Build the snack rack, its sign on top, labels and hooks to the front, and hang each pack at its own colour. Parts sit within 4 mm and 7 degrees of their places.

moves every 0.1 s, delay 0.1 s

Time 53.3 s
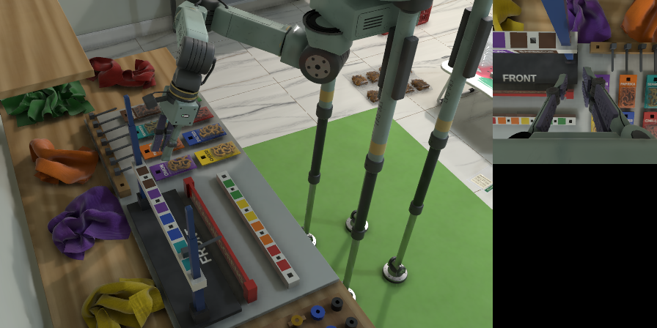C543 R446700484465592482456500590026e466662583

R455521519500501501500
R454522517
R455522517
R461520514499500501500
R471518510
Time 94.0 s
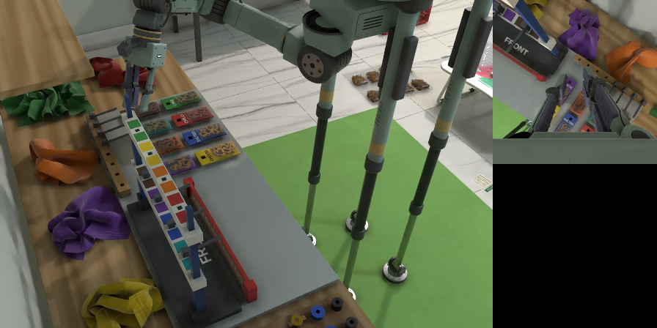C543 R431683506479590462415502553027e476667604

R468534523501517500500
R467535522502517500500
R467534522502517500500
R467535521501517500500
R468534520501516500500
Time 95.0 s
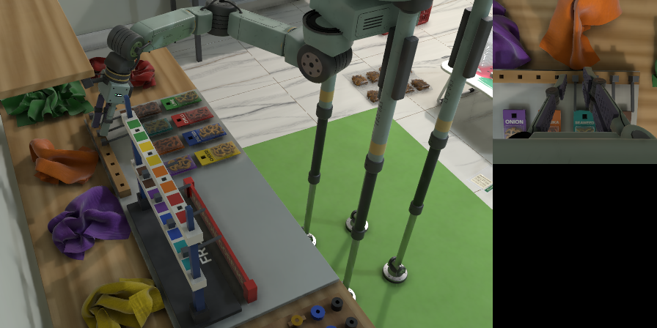C543 R400718527464591482456500590027e478679607

R500506500
hold
hold
R500500499
hold
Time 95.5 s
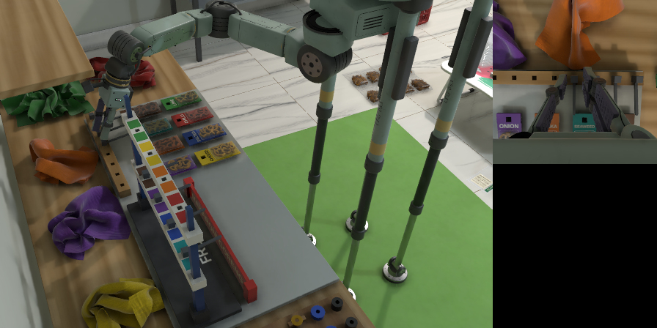C543 R400721527463591482456500590027e478681608

hold
hold
R501503500499501500500
R501507500499501501500
R501512500
R500514500
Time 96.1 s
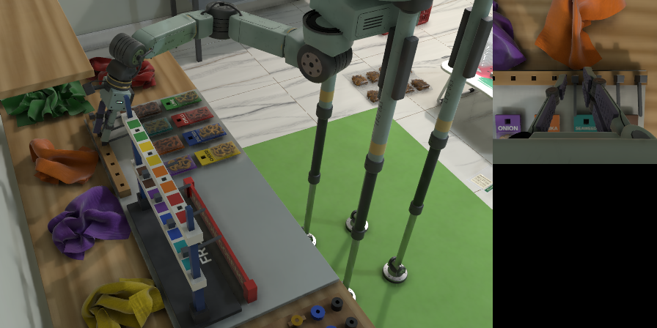C543 R400723527462591482457500590027e479682608

R500512500
R500508500500500500472
hold
hold
R500499500
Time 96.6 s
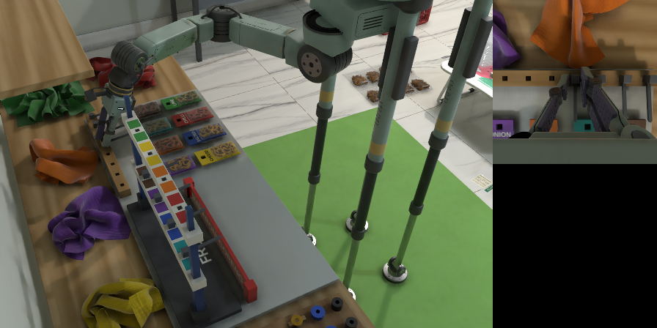C543 R400727527462591482457500590016e479684608

hold
hold
hold
R500496500
R500493500e500501500
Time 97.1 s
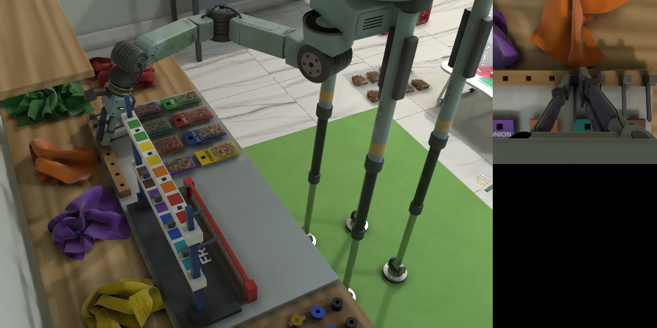C543 R400727527462591482457500590013e479684608

R502487499
R504481497
R512473490
R521470483
R527466478500500499500
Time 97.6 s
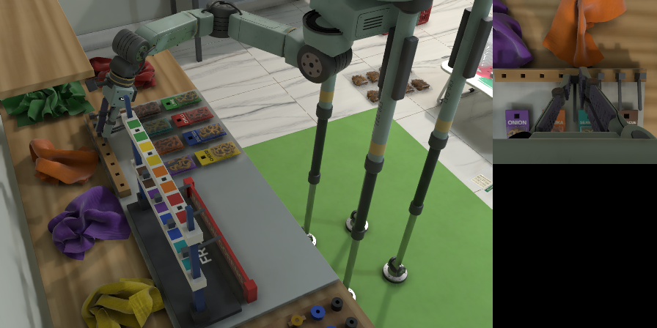C543 R404717524462591482457500590013e479681608

R531463475
R533463475
R533463474500499499500
R532463474
R532463474501500499500
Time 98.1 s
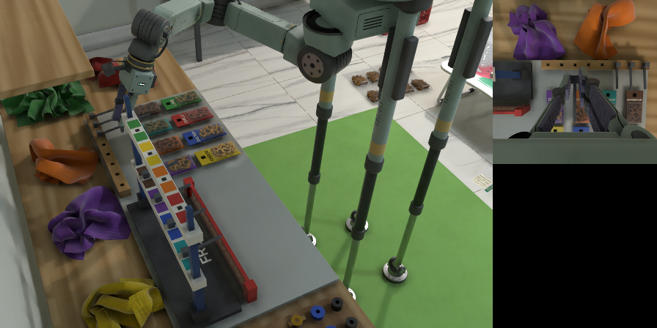C543 R421697511463591481456500590013e476668603

R533463473
R532465472500500499500
R531469470
R531472467500500499500
R531475464
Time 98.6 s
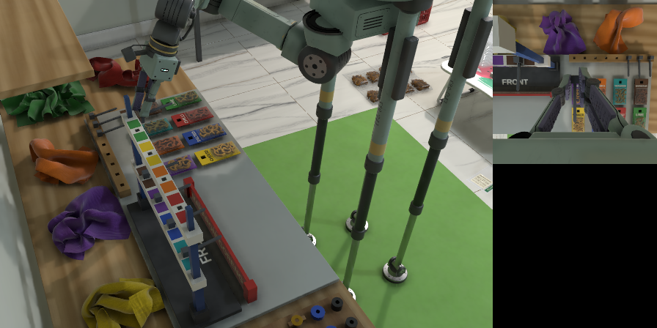C543 R439678495464591482456500590013e473653592

R530479462e492480463
R530482458
R530485455
R530485455499500501500
R530485455
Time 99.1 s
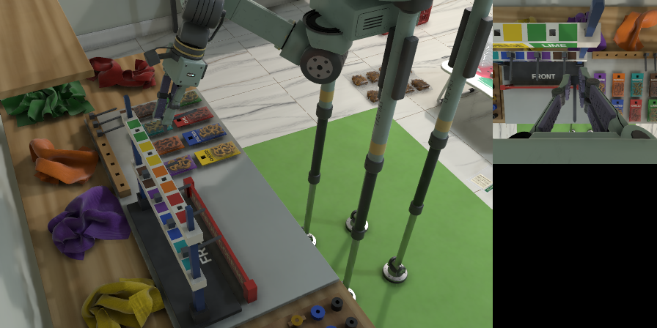C543 R455667473464592483456500590013e469641571

R528486455e502485454
R524486455e499498448
R520487453e502499446
R516488451e508494448
R509487451500500500500e513492451
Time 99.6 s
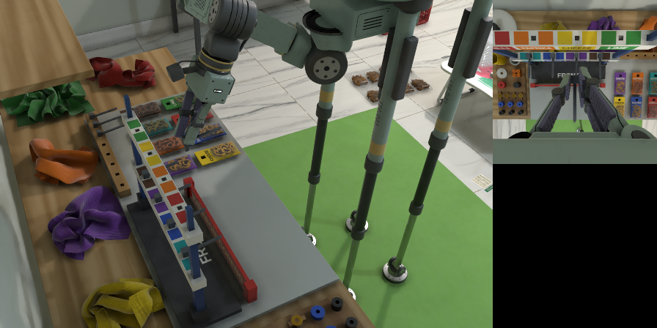C543 R469660447464592482456500590013e470634543

R504488449500499498500
R498489447500499498500
R494489446500500498500
R494490448500500498500
R494492453500500499500
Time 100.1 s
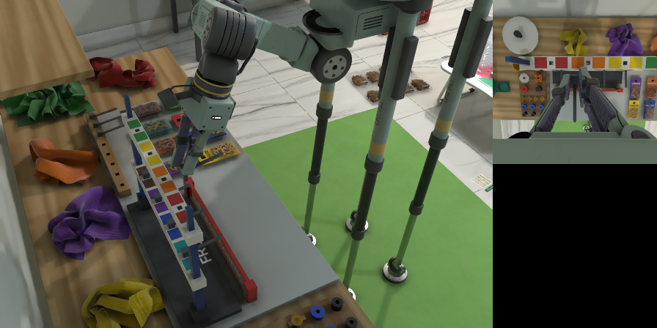C543 R470653419469594484456501590013e481632514

R495498468500499500500
R496505484
R496506494
R498505498
hold
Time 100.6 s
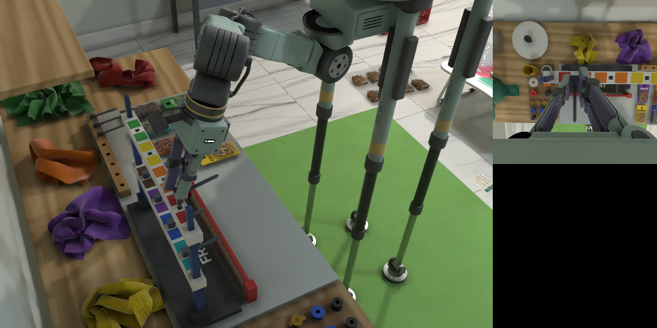C543 R468654406469594484456501590013e491633498

hold
hold
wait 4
R500502500
R501505500
R500506500
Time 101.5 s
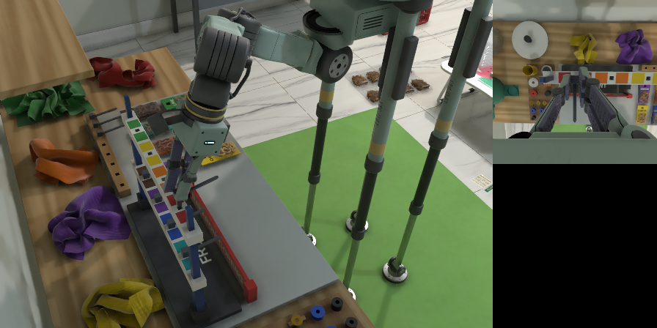C543 R468654406469594484456501590013e490634499

R500505500
R500504500
hold
R500501500
hold
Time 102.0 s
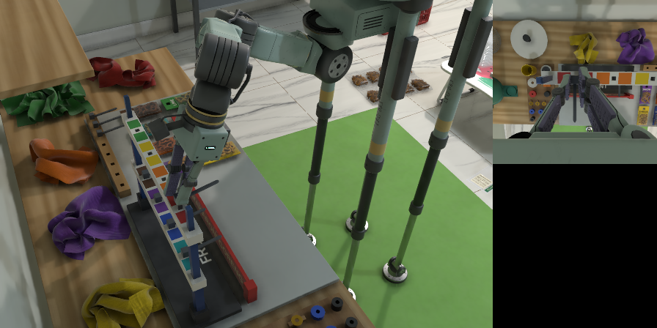C543 R468657406469594484456501590013e489635499

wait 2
R500502500
R500505500
R500507500
R500508500
R500507500
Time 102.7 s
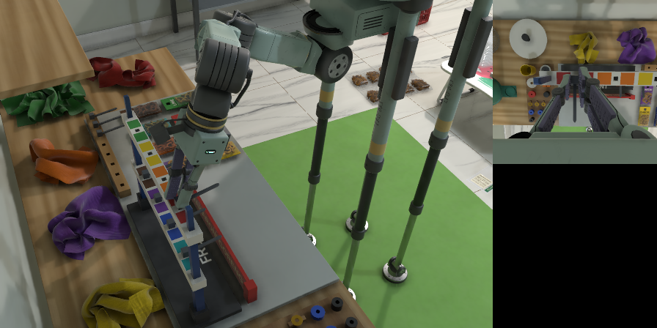C543 R468659406469594484456501590013e488635500

R500504500500500500513
R500502500
hold
hold
hold
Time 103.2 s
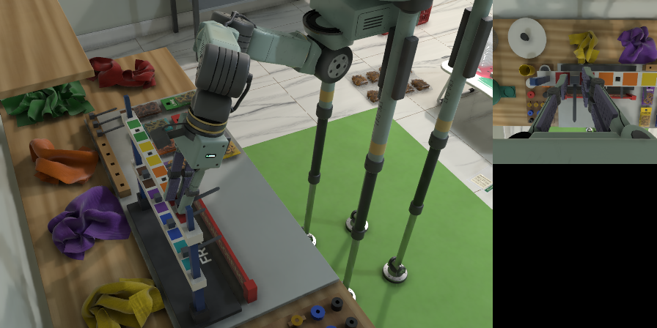C543 R468661406469594484456501590026e487636500

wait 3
R500497500
R500493501
R500488505
R500486511
R500488525
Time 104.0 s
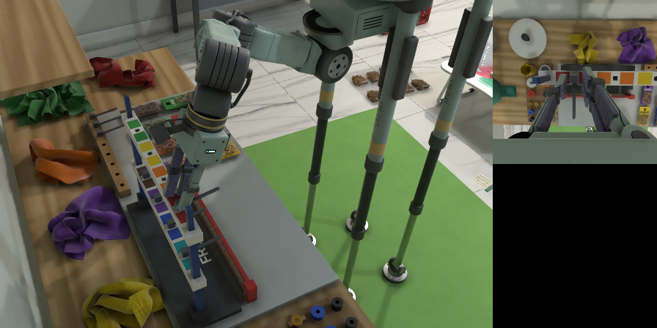C543 R468658407469594484456501590026e487635501

R500492540500501501500
R498498548
R496503551500500501500e475500550
R492508549
R489512549500500500500
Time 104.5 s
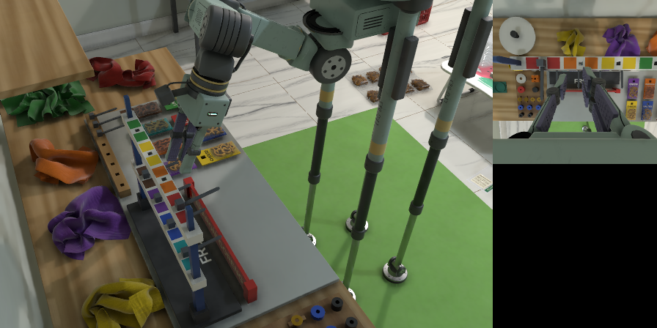C543 R468655428467593483456500590026e477632521

R486517547
R483521546
R482524545
R482524544501500500500e489519545
R481524545e491522546
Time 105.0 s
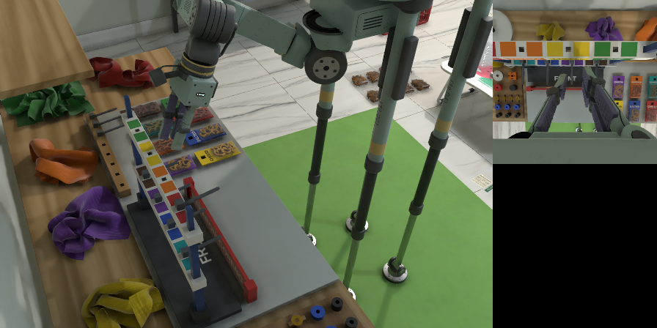C543 R460664453467593483456501590026e468637548

R481524543
R480525543
R480524542500500500500
R477524542
R475523540
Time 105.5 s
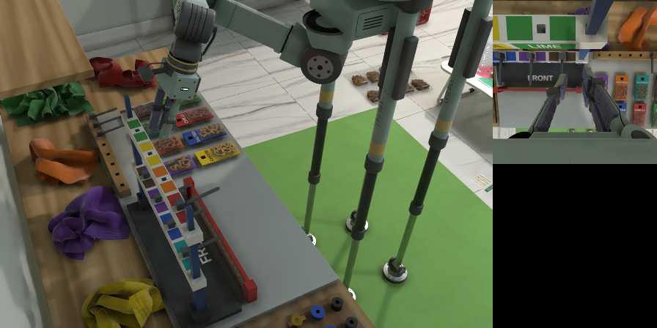C543 R449678477466592483456501590026e466649573

R473523538
R471522537
R469522536500501501500
R467522534e509523526
R466522534e509524523
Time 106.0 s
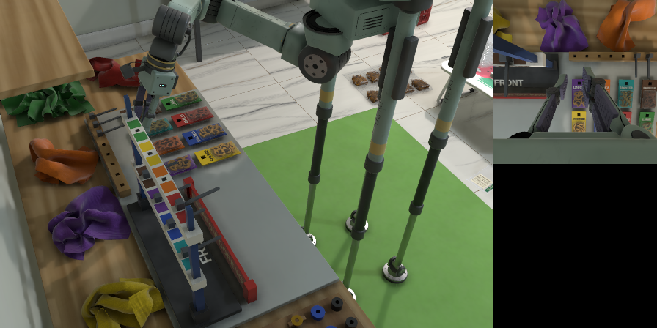C543 R434690498466592483456501590026e471661593

R465522534
R466523535
R467522534500500501500
R466522534
R466521534
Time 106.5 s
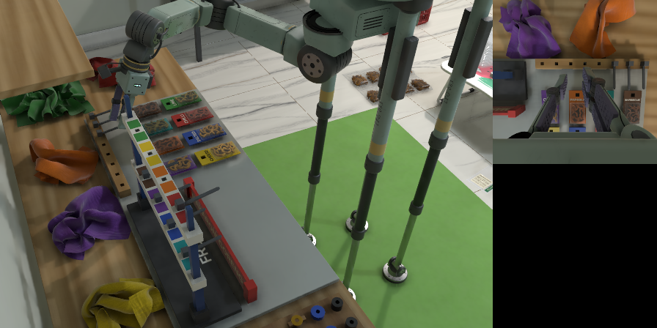C543 R415703517465592482456501590026e476673604

R467522534
R467521533500500501500
R474520526
R480518519
R489515511
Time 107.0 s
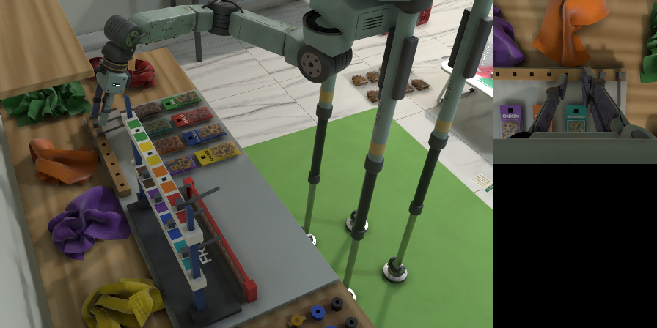C543 R398714534465592482456501590026e480680609

R496513504
R499509501
R500505500
R500502500
hold
